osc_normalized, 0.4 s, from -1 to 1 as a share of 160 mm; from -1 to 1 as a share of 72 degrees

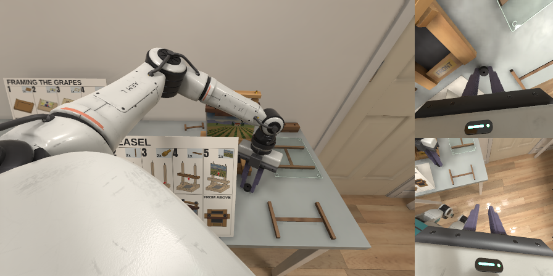R 347 -236 324, 32 14 -94, 39 -92 0, 28. L 461 191 16, -20 -5 -98, 25 -97 0, 27. Base. Head 46 43. Camera 128 59 556, 51 52 -68, 72 -70 0

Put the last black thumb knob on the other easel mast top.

[0.000, 0.000, 0.000, 0.000, 0.000, 0.000, 0.57, 0.044, 0.008, 0.363, -0.001, 0.007, 0.053, 0.99, 0.000, 0.000, 0.000, 0.000, 0.000]
